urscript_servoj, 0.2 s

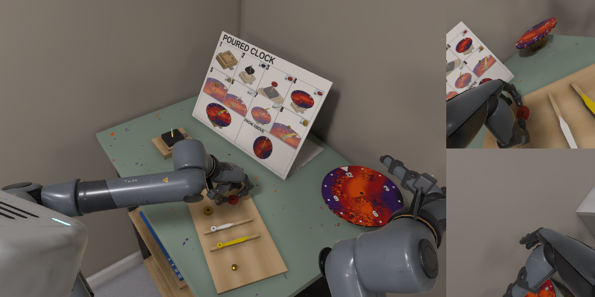R joints 36 24 -33 120 -5 -73 138, 636 -27 353, 67 73 -16, 70 -68 -21, 96, tips 17 -13 122, 29 106 123, 6 107 125, -18 107 121. L joints 0 59 -16 119 37 -60 32, 533 327 29, 0 0 -100, -100 9 0, 13, tips 17 -26 108, 26 -65 109, 6 -45 65, -13 -42 58. Torso joints 680. Camera 129 -144 783, 46 57 -68, 77 -63 -1
servoj([0.6251, 0.4170, -0.5695, 2.0922, -0.0911, -1.2750, 2.4032]) # right
rq_move(0) # right
set_thumb([0.017, -0.013, 0.122]) # right
set_index([0.029, 0.106, 0.123]) # right
set_middle([0.006, 0.107, 0.125]) # right
set_ring([-0.018, 0.107, 0.121]) # right
servoj([0.0031, 1.0288, -0.2825, 2.0708, 0.6442, -1.0481, 0.5603]) # left
rq_move(222) # left
set_thumb([0.017, -0.026, 0.108]) # left
set_index([0.026, -0.065, 0.109]) # left
set_middle([0.006, -0.045, 0.065]) # left
set_ring([-0.013, -0.042, 0.058]) # left
set_torso([0.680])

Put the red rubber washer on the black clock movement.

servoj([0.0080, 1.0414, -0.2675, 2.0865, 0.6637, -1.0673, 0.5623]) # left
rq_move(255) # left
set_thumb([0.018, -0.029, 0.106]) # left
set_index([0.026, -0.061, 0.107]) # left
